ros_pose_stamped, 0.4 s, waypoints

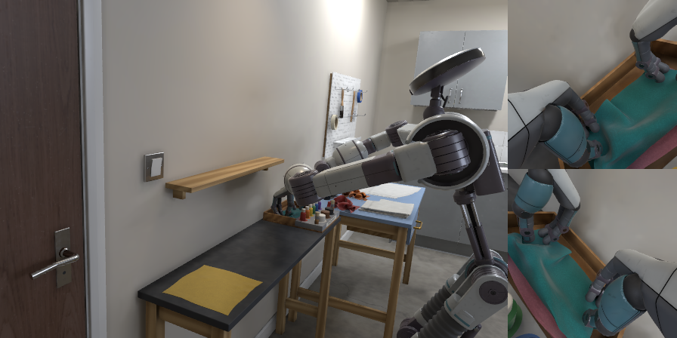R 747 -453 831, 0 0 -100, 93 37 0, 14, tips 21 41 153, 30 75 155, 6 75 154. L 756 -271 833, -9 2 -100, -98 18 9, 14, tips 22 -41 153, 31 -76 155, 5 -75 155. Base. Camera 51 1520 1437, 44 -88 -19, -89 -46 6
right_pose: {position: {x: 0.7473, y: -0.4534, z: 0.8314}, orientation: {x: -0.563, y: -0.826, z: 0.000, w: 0.000}}
right_gripper: {position: 0.0138}
right_thumb: {thumb_x: 0.0213, thumb_y: 0.0407, thumb_z: 0.1533}
right_index: {index_x: 0.0299, index_y: 0.0751, index_z: 0.1546}
right_middle: {middle_x: 0.0059, middle_y: 0.0748, middle_z: 0.1544}
left_pose: {position: {x: 0.7558, y: -0.2705, z: 0.8332}, orientation: {x: 0.639, y: -0.768, z: -0.035, w: 0.027}}
left_gripper: {position: 0.0144}
left_thumb: {thumb_x: 0.0216, thumb_y: -0.0407, thumb_z: 0.1532}
left_index: {index_x: 0.0306, index_y: -0.0757, index_z: 0.1552}
left_middle: {middle_x: 0.0052, middle_y: -0.0753, middle_z: 0.1548}
base: {forward: 0.0000, left: 0.0000, turn_left: 0.000}

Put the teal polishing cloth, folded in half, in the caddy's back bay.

right_pose: {position: {x: 0.7470, y: -0.4536, z: 0.8277}, orientation: {x: -0.563, y: -0.826, z: -0.001, w: 0.001}}
right_gripper: {position: 0.0156}
right_thumb: {thumb_x: 0.0214, thumb_y: 0.0411, thumb_z: 0.1536}
right_index: {index_x: 0.0299, index_y: 0.0754, index_z: 0.1547}
right_middle: {middle_x: 0.0049, middle_y: 0.0778, middle_z: 0.1554}
left_pose: {position: {x: 0.7583, y: -0.2608, z: 0.8312}, orientation: {x: 0.639, y: -0.768, z: -0.036, w: 0.028}}
left_gripper: {position: 0.0148}
left_thumb: {thumb_x: 0.0216, thumb_y: -0.0405, thumb_z: 0.1532}
left_index: {index_x: 0.0295, index_y: -0.0755, index_z: 0.1542}
left_middle: {middle_x: 0.0050, middle_y: -0.0759, middle_z: 0.1552}
base: {forward: -0.0001, left: -0.0002, turn_left: 0.000}
